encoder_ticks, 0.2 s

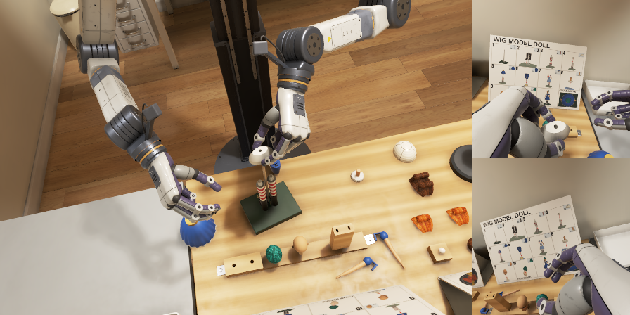R joints -6 27 -11 112 44 -38 46, 505 -142 232, 21 79 -58, 97 -25 0, 31, tips 15 24 125, 24 69 125, 6 70 125, -10 40 66, -21 39 59. L joints 9 23 -48 123 -4 -61 89, 446 -27 260, 18 -67 -71, -97 -25 -2, 15, tips 15 -25 124, 15 -66 125, 7 -45 63, -10 -43 56, -22 -42 51. Torso joints 866. Base. Camera 855 -56 861, -57 -3 -82, 16 97 -15
1980,2354,1921,3320,2551,1610,2569,31,15,24,125,24,69,125,6,70,125,-10,40,66,-21,39,59,2152,2306,1498,3449,2002,1352,3061,15,15,-25,124,15,-66,125,7,-45,63,-10,-43,56,-22,-42,51,866,0,0,2048

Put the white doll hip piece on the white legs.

1980,2354,1921,3320,2551,1610,2569,31,15,24,125,24,69,125,6,70,125,-10,40,66,-21,39,59,2145,2306,1498,3438,1998,1366,3063,0,16,-36,122,17,-55,122,7,-45,63,-10,-43,55,-22,-42,51,866,0,0,2048
